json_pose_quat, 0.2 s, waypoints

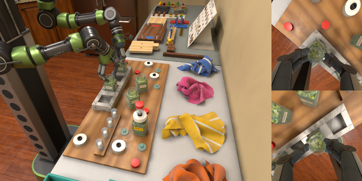R 404 37 119, 0 -1 -100, -48 -88 1, 36, tips 0 -27 145, 12 26 147, -12 26 146. L 405 216 119, 2 0 -100, 64 -77 1, 36, tips 0 26 146, 12 -27 146, -12 -27 146. Base. Camera 740 -679 650, -21 75 -63, 97 25 -3
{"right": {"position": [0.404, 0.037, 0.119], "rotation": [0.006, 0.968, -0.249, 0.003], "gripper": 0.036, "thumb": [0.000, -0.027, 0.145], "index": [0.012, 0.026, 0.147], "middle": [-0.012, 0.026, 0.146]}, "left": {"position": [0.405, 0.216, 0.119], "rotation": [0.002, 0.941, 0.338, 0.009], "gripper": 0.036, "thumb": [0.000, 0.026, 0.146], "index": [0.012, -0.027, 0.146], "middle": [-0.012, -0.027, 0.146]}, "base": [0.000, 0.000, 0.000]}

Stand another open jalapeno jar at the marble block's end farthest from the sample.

{"right": {"gripper": 0.021, "thumb": [0.000, -0.016, 0.143], "index": [0.012, 0.017, 0.144], "middle": [-0.012, 0.018, 0.144]}, "left": {"position": [0.404, 0.216, 0.120], "gripper": 0.021, "thumb": [0.000, 0.016, 0.143], "index": [0.012, -0.018, 0.144], "middle": [-0.012, -0.019, 0.144]}}
